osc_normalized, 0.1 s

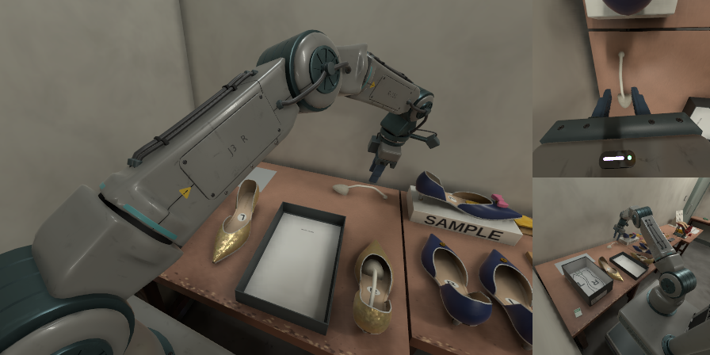R 730 -238 90, 19 15 -97, -97 -12 -21, 36. Base. Camera 43 -219 449, 77 37 -52, 44 -90 1

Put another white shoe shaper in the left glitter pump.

[0.016, 0.015, -0.081, 0.000, 0.000, 0.000, 0.35, 0.000, 0.000, 0.000]
